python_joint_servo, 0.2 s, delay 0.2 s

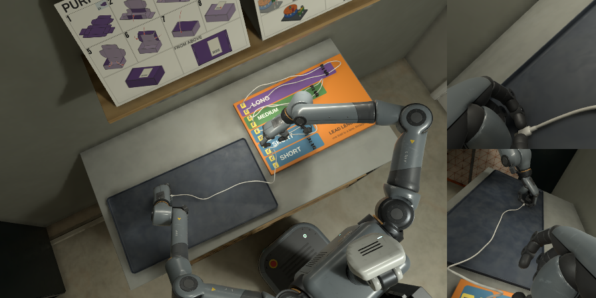R joints 89 78 -91 108 130 -47 -29, 536 -152 163, -20 9 -98, 44 90 -1, 18, tips 18 22 107, 26 70 109, 6 44 75, -13 40 66. L joints 83 64 -117 84 86 -11 25, 674 308 3, 0 0 -100, -93 36 0, 0, tips 17 -34 107, 25 -56 109, 6 -44 68, -13 -40 60. Torso joints 649. Base. Camera 286 218 1508, 25 -14 -96, -63 -77 -5
right.servo_j([1.553, 1.355, -1.591, 1.882, 2.269, -0.814, -0.503])
right.gripper.move(0.018)
right.move_thumb(0.018, 0.022, 0.107)
right.move_index(0.026, 0.070, 0.109)
right.move_middle(0.006, 0.044, 0.075)
right.move_ring(-0.013, 0.040, 0.066)
left.servo_j([1.443, 1.114, -2.047, 1.468, 1.500, -0.200, 0.441])
left.gripper.move(0.000)
left.move_thumb(0.017, -0.034, 0.107)
left.move_index(0.025, -0.056, 0.109)
left.move_middle(0.006, -0.044, 0.068)
left.move_ring(-0.013, -0.040, 0.060)
torso.move(0.649)
base.move(0.000, 0.000, 0.000)

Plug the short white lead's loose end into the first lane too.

right.servo_j([1.518, 1.311, -1.537, 1.856, 2.302, -0.725, -0.512])
right.gripper.move(0.014)
right.move_thumb(0.018, 0.025, 0.107)
right.move_index(0.026, 0.068, 0.109)
right.move_middle(0.006, 0.044, 0.076)
right.move_ring(-0.013, 0.040, 0.067)
left.servo_j([1.492, 1.166, -2.029, 1.529, 1.519, -0.256, 0.423])
left.move_thumb(0.019, -0.045, 0.103)
left.move_index(0.024, -0.045, 0.102)
left.move_middle(0.006, -0.044, 0.065)
left.move_ring(-0.013, -0.041, 0.057)
